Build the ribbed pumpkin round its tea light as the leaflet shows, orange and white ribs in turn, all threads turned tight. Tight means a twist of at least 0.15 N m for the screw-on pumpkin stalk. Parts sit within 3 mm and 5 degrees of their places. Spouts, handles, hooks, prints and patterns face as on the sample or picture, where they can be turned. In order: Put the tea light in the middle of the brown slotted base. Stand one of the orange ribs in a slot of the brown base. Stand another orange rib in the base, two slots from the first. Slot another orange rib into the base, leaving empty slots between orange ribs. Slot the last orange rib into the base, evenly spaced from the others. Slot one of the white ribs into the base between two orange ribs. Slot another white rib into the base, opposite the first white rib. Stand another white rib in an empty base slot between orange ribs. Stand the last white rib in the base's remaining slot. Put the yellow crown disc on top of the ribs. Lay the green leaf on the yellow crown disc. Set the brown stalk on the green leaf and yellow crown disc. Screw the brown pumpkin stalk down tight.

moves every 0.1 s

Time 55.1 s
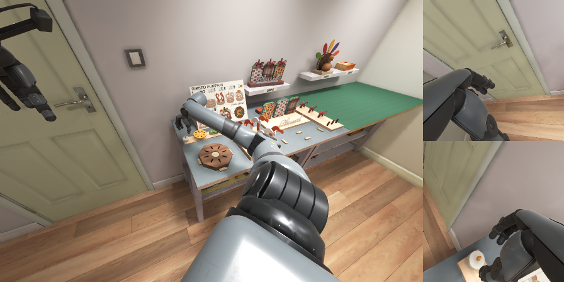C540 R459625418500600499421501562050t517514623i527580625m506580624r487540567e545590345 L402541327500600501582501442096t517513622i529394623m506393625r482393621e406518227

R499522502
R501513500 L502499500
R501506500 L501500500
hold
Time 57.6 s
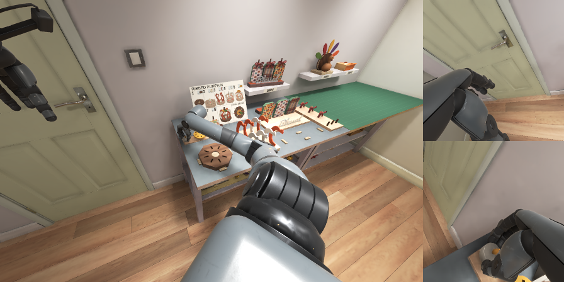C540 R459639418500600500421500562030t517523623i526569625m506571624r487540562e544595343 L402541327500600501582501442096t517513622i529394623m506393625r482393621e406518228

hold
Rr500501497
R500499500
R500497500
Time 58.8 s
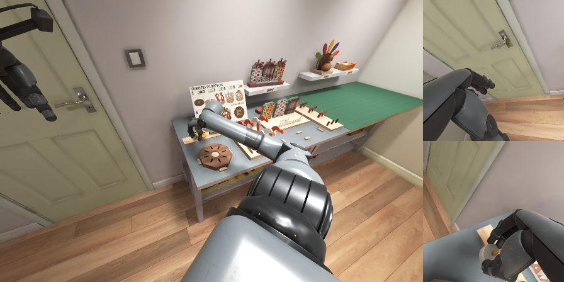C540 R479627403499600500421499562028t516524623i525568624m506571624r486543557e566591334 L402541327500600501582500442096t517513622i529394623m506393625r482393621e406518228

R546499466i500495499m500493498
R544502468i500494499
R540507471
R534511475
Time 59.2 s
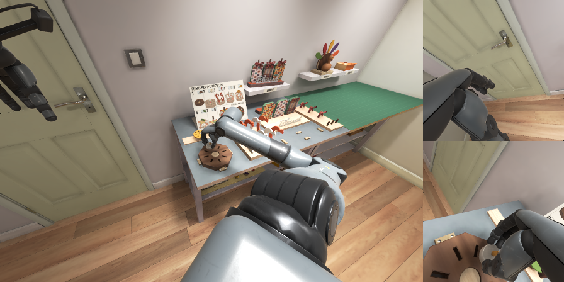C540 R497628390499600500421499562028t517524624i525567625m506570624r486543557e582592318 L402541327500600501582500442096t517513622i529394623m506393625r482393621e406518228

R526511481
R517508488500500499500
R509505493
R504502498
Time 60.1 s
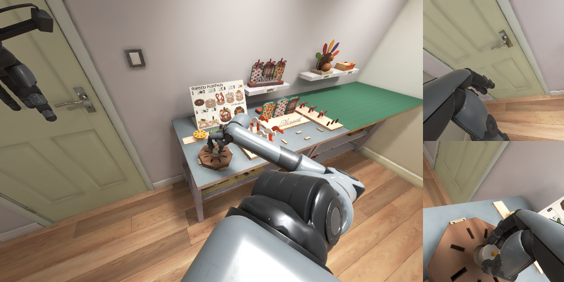C540 R504631385500600500421500562028t517524624i525567625m506570624r486543557e587593309 L402541327500600501582501442096t517513622i529394623m506393625r482393621e406518228

R499507498
R499508499
R499507499
R501507500
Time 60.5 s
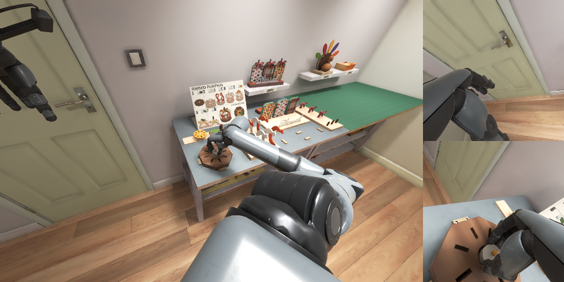C540 R503634385500600501421499562028t517524624i525567625m506570624r486543557e587594308 L402541327500600501582501442096t517513622i529394623m506393625r482393621e406518228

hold
hold
hold
R500505501
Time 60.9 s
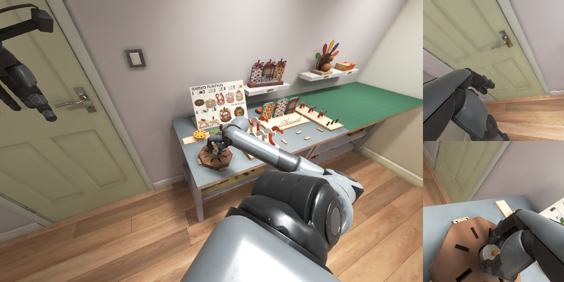C540 R503634385500600501421499562028t517524624i525567625m506570624r486543557e587594309 L402541327500600501582501442096t517513622i529394623m506393625r482393621e406518228

hold
R500505500
R501505499
hold
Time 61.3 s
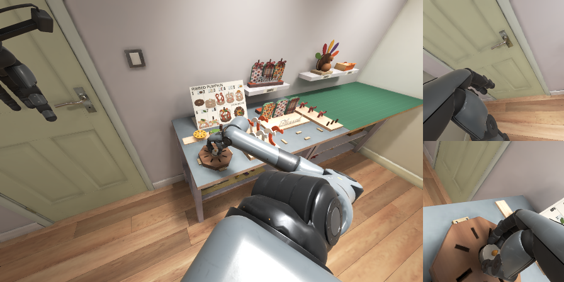C540 R503634385500600501421499562028t517524624i525567625m506570624r486543557e587594309 L402541327500600501582501442096t517513622i529394623m506393625r482393621e406518228

R502505499
R503505500
R502505502
R501505502
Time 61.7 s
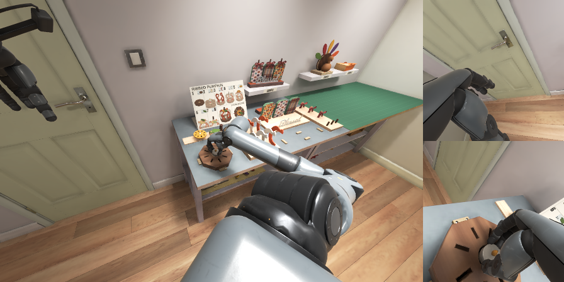C540 R503634385500600501421499562028t517524624i525567625m506570624r486543557e587594309 L402541327500600501582501442096t517513622i529394623m506393625r482393621e406518228

R500505502 L500500501
R501505501
R502505500 L500500502
hold
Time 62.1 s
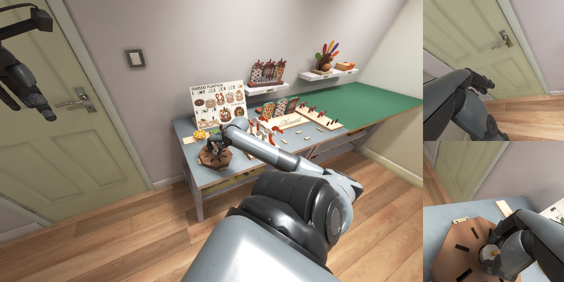C540 R503634385500600501421499562028t517524624i525567625m506570624r486543557e587594309 L402541327500600501582501442096t517513622i529394623m506393625r482393621e406518228

R501505500 L500501501
R502505500
L500500501
hold
Rt501510498i500497499m500496499
R502504501t500503500i500499500m500499500
Rt500499500i500501500m500501500
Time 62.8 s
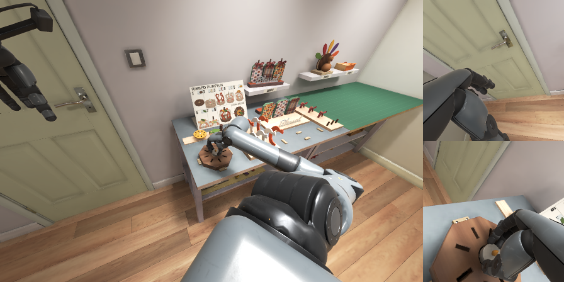C540 R503634385500600501421499562029t517524624i525568625m506570624r486543557e587594309 L402541327500600501582501442096t517513622i529394623m506393625r482393621e406518228

Rt500499500i500501500m500501500
Rt500498500i500502500m500502500
R501503500t500498500i500502500m500502500
Rt500494500i501507500m500505500r500499502
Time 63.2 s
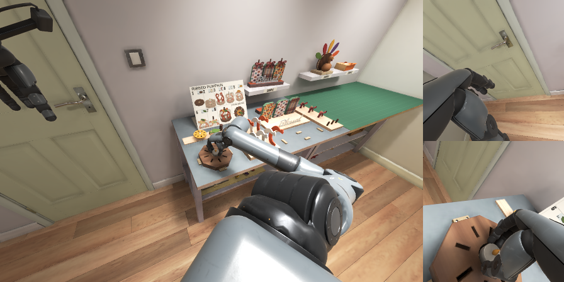C540 R503635385500600500421500562033t517521624i526570625m506573624r486543557e587594308 L402541327500600501582501442096t517513622i529394623m506393625r482393621e406518228

Rt500493500i501510500m500508500r500499505
Rt500495500i501507500m500505500r500498506
Rt500498500m500501500r500498506
Rr500499505
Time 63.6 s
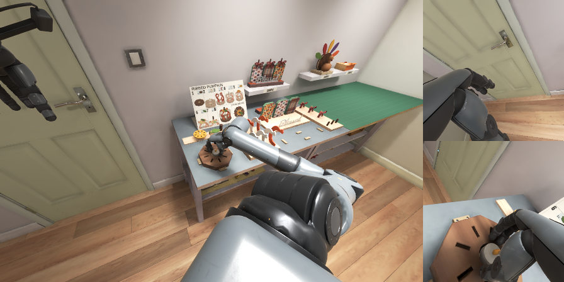C540 R503635385500600500421500562047t517515624i526579625m506579624r487541563e587594308 L402541327500600501582501442096t517513622i529394623m506393625r482393621e406518228

R500497500i500499500 L500498500
R499493500r500500502e500492501 L500493499e500493500
R499488500e500485501 L500488499e499487500
R500484500e500481501 L500484499e499483500
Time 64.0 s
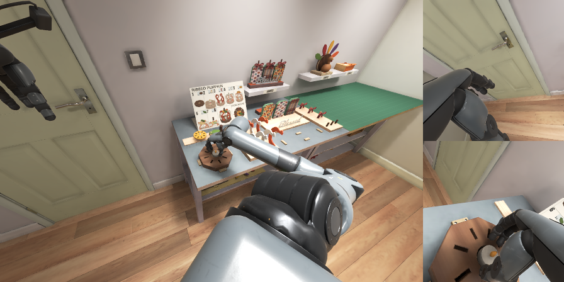C540 R503635385500600500421500562046t517515624i526578625m506578624r487540566e587594308 L402541327500600501582500442096t517513622i529394623m506393625r482393621e406518227

R501480500e500480500 L500480500e500480500
R500476500e500478500 L500475500e501477501
R500471500e500476501 L500472500e502475501
R500474500e500477501 L500475500e501477500
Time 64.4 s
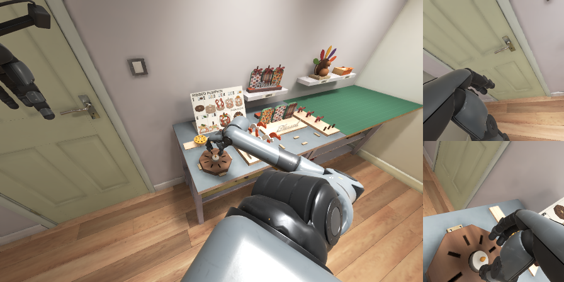C540 R503634385500600500421500562046t517515624i526578625m506578624r487540566e587594308 L402540327500600501582500442096t517513622i529394623m506393625r482393621e407517228

R500477499e500478501 L500477500e501478500
R500480499e500479500 L500480500e500479500
R500480500e500480500 L500480500e500480500
R500481500e499480500 L500480500e499481500
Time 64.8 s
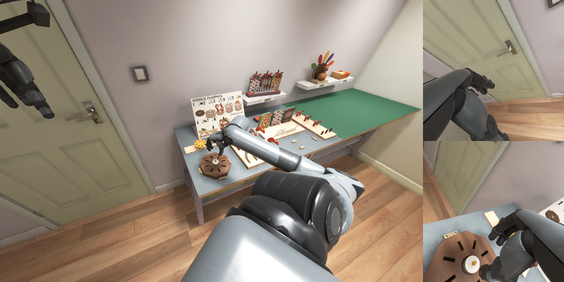C540 R503633385500600500421500562046t517515624i526578625m506578624r487540566e587593308 L402539327500600501582500442096t517513622i529394623m506393625r482393621e407517228

R501479500e500479500 L500479500e500479500
R501480500e500479500 L501480500e500479500
R500479500e500479500 L500479500e500479500
R500478500e500479500 L500478500e500479500
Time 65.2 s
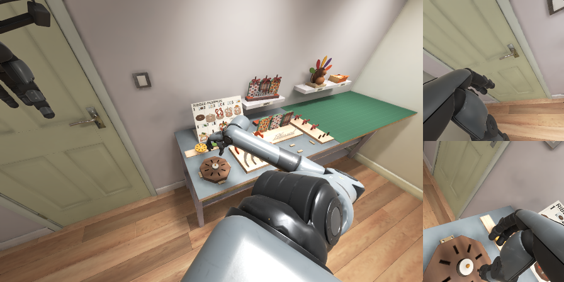C540 R504633385500600500421500562046t517515624i526578625m506578624r487540566e587593308 L402539327500600501582501442096t517513622i529394623m506393625r482393621e407517228

R500479499e500479500 L500480499e500479500
R500480499e500480500 L500479499e500479500
R500481500e499481500 L500480500e500480500
R500479500e499479501 L500479500e500479500
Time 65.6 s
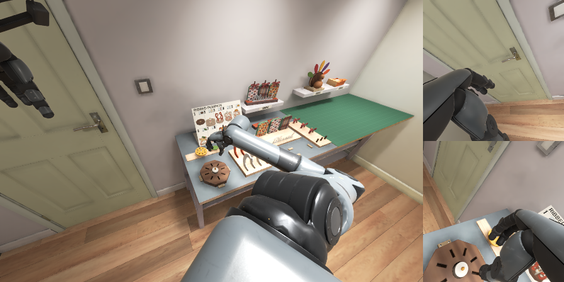C540 R504633385500600500421500562046t517515624i526578625m506578624r487540566e587594308 L402539327500600501582500442096t517513622i529394623m506393625r482393621e407517228

R499479500e500478501 L500480499e499479500
R499478500e500478501 L499479499e500479499
R500480500e500480500 L499480500e500480500
R500480499e500481500 L500479500e500480500
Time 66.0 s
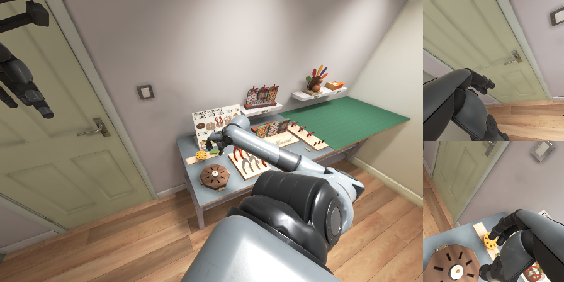C540 R503633385500600500421500562046t517515624i526578625m506578624r487540566e587593309 L402539327500600501582501442096t517513622i529394623m506393625r482393621e407517228

R500480499e500481500 L501480500e500480500
R500480500e500480500 L500481500e500481500
R500482500e499480500 L500482500e499481500
R500486500e499481499 L500486499e498482499
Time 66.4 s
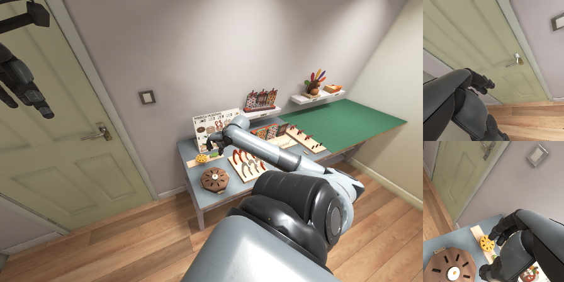C540 R503634385500600500421500562046t517515624i526578625m506578624r487540566e587593308 L402540327500600501582501442096t517513622i529394623m506393625r482393621e407517228

R500490500e499486499 L500490499e498487499
R500495500 Le499494500
hold
L500499500
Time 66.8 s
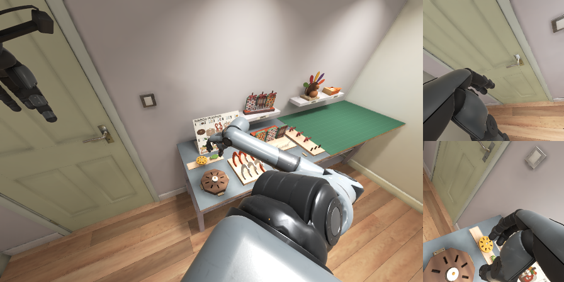C540 R503635385500600500421500562046t517515624i526578625m506578624r487540566e587594308 L402542327500600501582501442096t517513622i529394623m506393625r482393621e406518228

hold
hold
R504501502500504500500t500501500i500499500
R508504506500510500500t500507500i499493500m500494500
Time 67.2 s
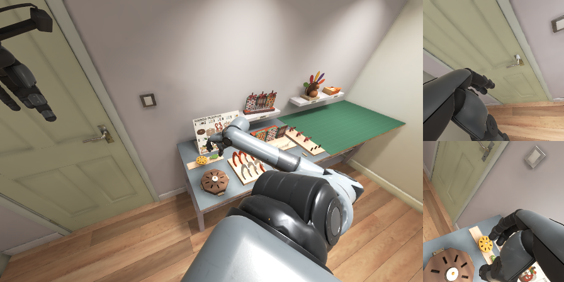C540 R504635385500600500423500564046t517515624i526578625m506578624r487540566e587594308 L402541327500600501582501442096t517513622i529394623m506393625r482393621e406518227

R515508511500519500500t500512500i499488500m500489500
R521511516500526500500t500512500i499489500m500489500
R526513519500531500500t501509498i500495499m500496499r500500499 L501500501
R527514521500533500500t500499500i500498500m500499500r500500501
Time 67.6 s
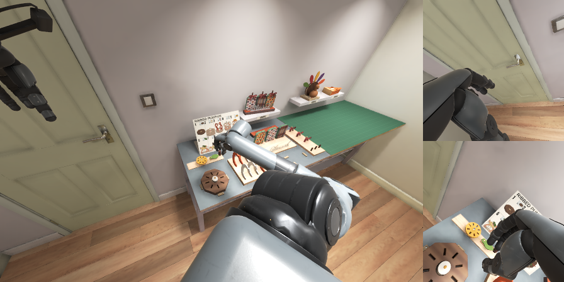C540 R512640392500600500450500586022t517528623i525566625m506567624r487540566e585600304 L402541327500600501582500442096t517513622i529394623m506393625r482393621e406518228

R527515521500534500500t500501500i500498500m500499500r500500501
R527515522500534499500t501515496i499491498m500492498r500500498 L499500499
R526515521500533499500t500500501i500499500m500499500r500500499
R526515520501533499500t500503500i500499500m500499500
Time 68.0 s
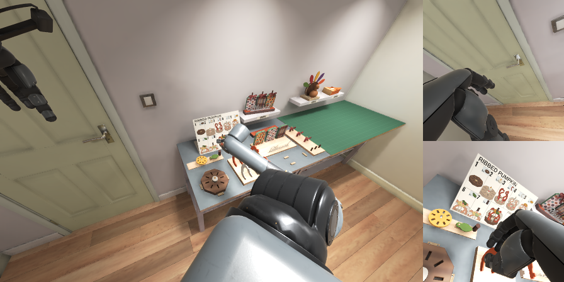C540 R524646401500600499498501600009t517535622i525560624m506563623r487540565e577609304 L402541327500600501582501442096t517513622i529394623m506393625r482393621e406518227

R526516520501533500500t499493502i500505501m500502502r500500501
R526516521501533500500r500500501e478511513 L500499500
R527517522500534499500
R528517522500534499500
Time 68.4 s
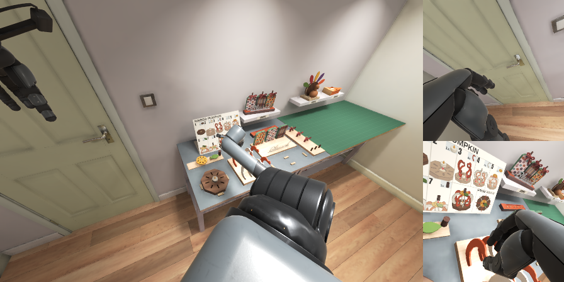C540 R535653411500600500545500589019t517529624i525565625m506565625r487540566e567614309 L402541327500600501582501442096t517513622i529394623m506393625r482393621e406518228

R527518521500534499500
R526517521500533499500
R525516520500531500500
R523515518501528500500
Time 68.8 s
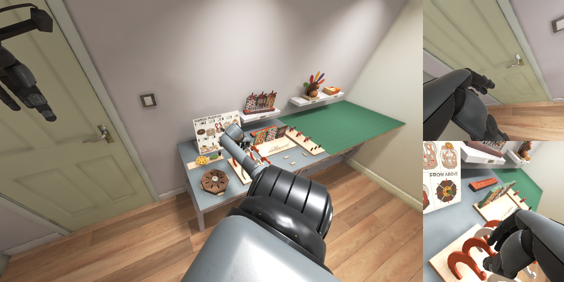C540 R545660418500600499578501562020t516529624i525565625m506565625r487540566e554615319 L402541327500600501582501442096t517513622i529394623m506393625r482393621e406518227

R517511512501521499500 L501500500
R509507506500511499500
R504503502500504500500
hold
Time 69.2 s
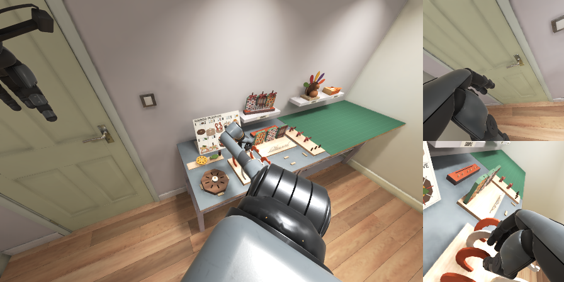C540 R551665423500600499592500540020t516529624i525565625m506565625r487540566e548614324 L402541327500600501582501442096t517513622i529394623m506393625r482393621e406518227

hold
hold
hold
hold
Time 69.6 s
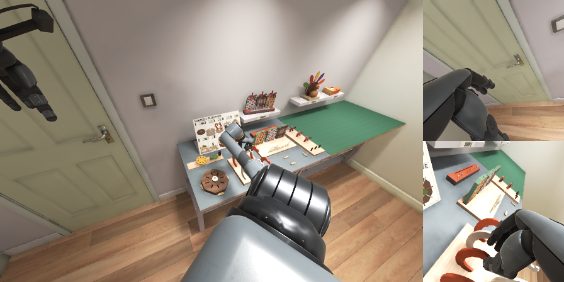C540 R551665423500600500592500540020t516529624i525565625m506565625r487540566e549614325 L402541327500600501582501442096t517513622i529394623m506393625r482393621e406518228

hold
R499499501 L499499499
hold
R499500500 L500500499
hold
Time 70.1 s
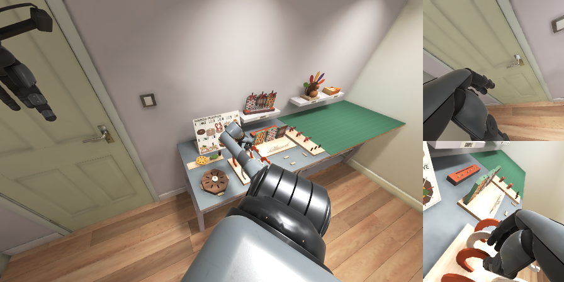C540 R551665424500600500592500540020t516529624i525565625m506565625r487540566e548614325 L402541327500600501582501442096t517513622i529394623m506393625r482393621e406518227

L500500500
R500501500
R500504501
R500508502t500506500i500495500m500494500
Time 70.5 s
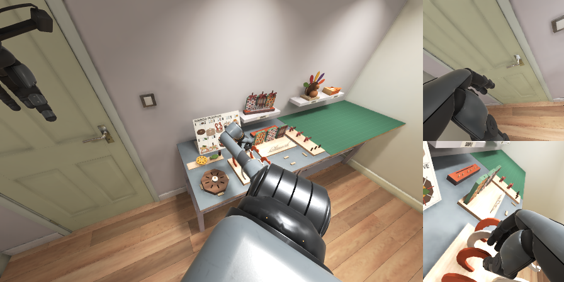C540 R551666424500600500592500540020t516529624i525565625m506565625r487540566e548614325 L402541327500600501582501442096t517513622i529394623m506393625r482393621e406518228

R500511501
R500510500t500506500i500495500m500494500
R500507500t500505500i500495500m500494500
R500505500t500505500i500495500m500494500
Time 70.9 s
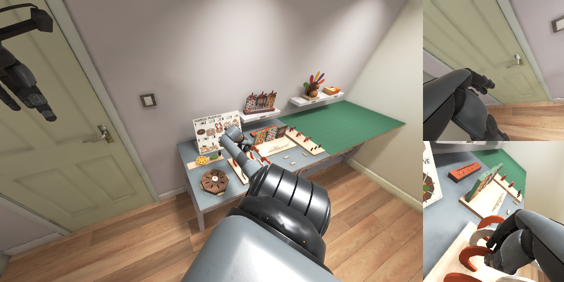C540 R551670424500600500592500540006t517535624i525559625m506558625r487540566e547614325 L402541327500600501582501442096t517513622i529394623m506393625r482393621e406518227

R500504500t500505500i499495500m500494500
Rt501500500i499494500m500499499
Rt501508498i500496499m500495498
Rt503524490i499490495m500489494r500500498
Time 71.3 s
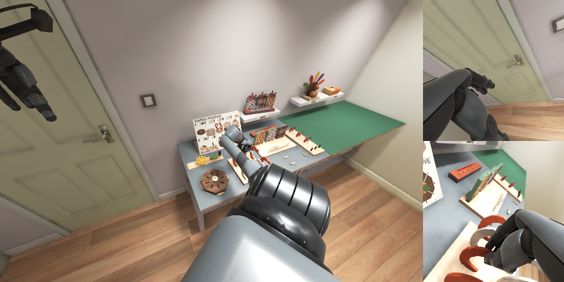C540 R551670425500600500592500540002t517536624i524555625m506555625r487540566e546614326 L402541327500600501582501442096t517513622i529394623m506393625r482393621e406518228

Rt505537481i499484492m500482490r500500497
Rt507540477i498481490m500480488
Rt507539478r500500497
R500500499t507538479r500500497
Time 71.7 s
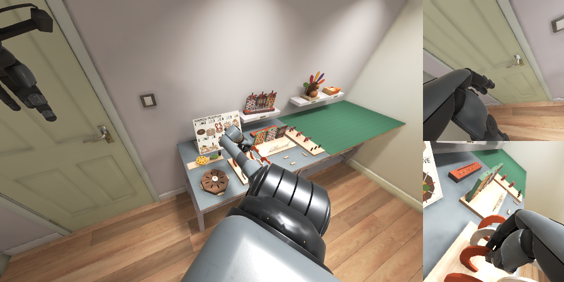C540 R551670424500600500592500540000t516539623i524555624m506555625r487540564e546614326 L402541327500600501582501442096t517513622i529394623m506393625r482393621e406518228

R500495499r500500497
R500488500e506498501
R499476500500498500500r500500497e510496500
R499463500500494500500
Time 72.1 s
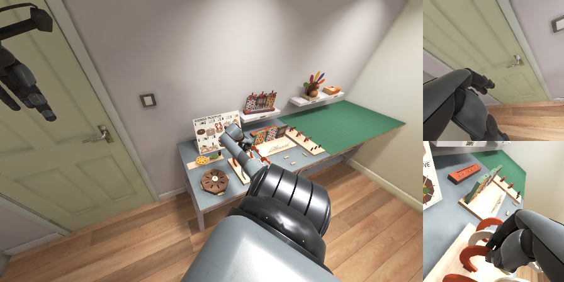C540 R551665424500600500591500541000t516539623i524555624m506554625r487540560e549613325 L402541327500600500582500442096t517513622i529394623m506393625r482393621e406518227

R500452499500487500500
R501443500500478500500r500501498
R498441498500473499500
R492448493501471499500e530491489
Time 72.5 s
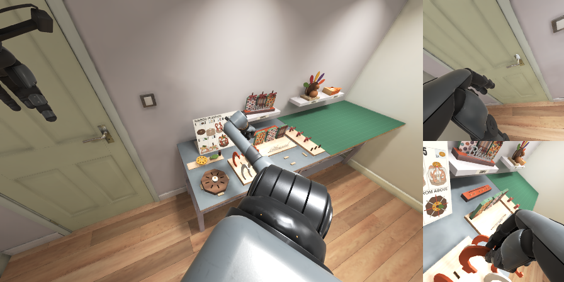C540 R550643424501600500576499565000t516539623i524555624m506554625r487541557e559611322 L402541327500600501582500442096t517513622i529394623m506393625r482393621e406518228

R480462485501472500500r500502499e526495485 L501500500
R467478477500473500500
R457489471500474500500 L499500499
R451495467501474500500
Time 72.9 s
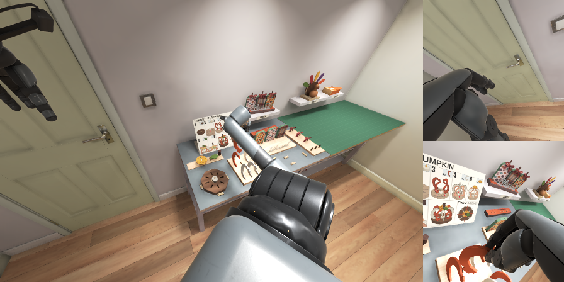C540 R538631415501600502543498590000t516539623i524555624m506554625r486543556e567610315 L402541327500600500582500442096t517513622i529394623m506393625r482393621e406518228

R449500465501474500500e510504481
R452506466500475500500e509502483
R455515468500477501500e506503484
R456525469500478501500 L501500501
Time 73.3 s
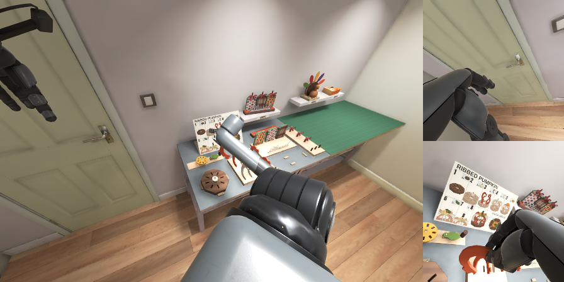C540 R517633400501600504507496600000t516539623i524555624m506554625r486543556e571612307 L402541327500600501582500442096t517513622i529394623m506393625r482393621e406518228

R457532470500478501500
R456535469500477501500
R458536470500478501500
R460536472500480501500
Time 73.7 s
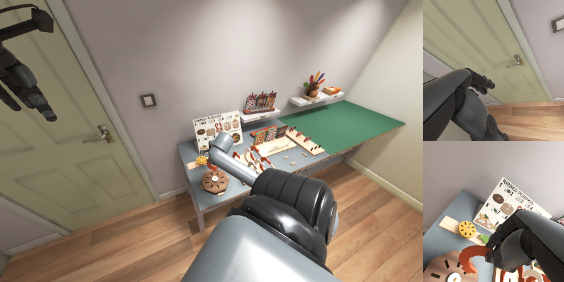C540 R499647386499600504474495597000t516539623i524555624m506554625r486543556e572614301 L402541327500600501582500442096t517513622i529394623m506393625r482393621e406518228

R470535479500484500500
R481535487500489500500e499502497
R490530493500494501500
R497520497
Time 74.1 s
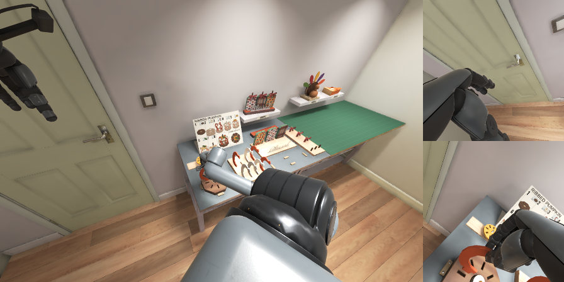C540 R489661380498600504458495591000t516539623i524555624m506554625r486543556e571615299 L402541327500600501582501442096t517513622i529394623m506393625r482393621e406518228

R500511499
hold
hold
R499499500
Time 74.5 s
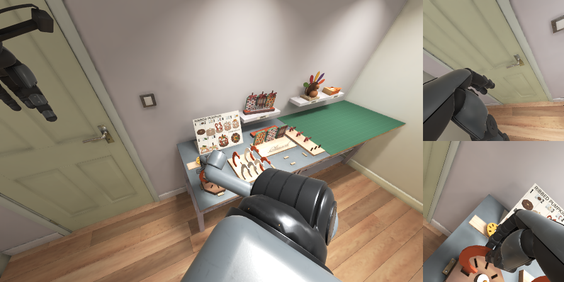C540 R489664380497600504458495590000t516539623i524555624m506554625r486543556e571616298 L402541327500600501582501442096t517513622i529394623m506393625r482393621e406518228

hold
R501500501
R502501501499500498500
R502503500 L500499499
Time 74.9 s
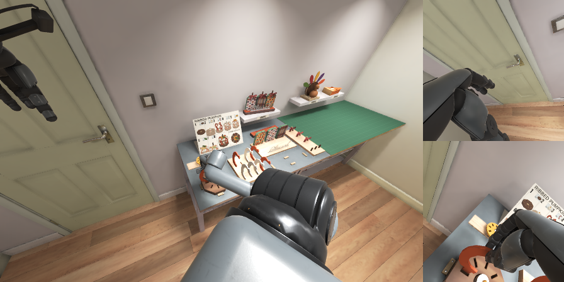C540 R490665380498600504458496591000t516539623i524555624m506554625r486543556e571616299 L402541327500600501582501442096t517513622i529394623m506393625r482393621e406518228

R500504500
R500506500
R501508500
R501510500
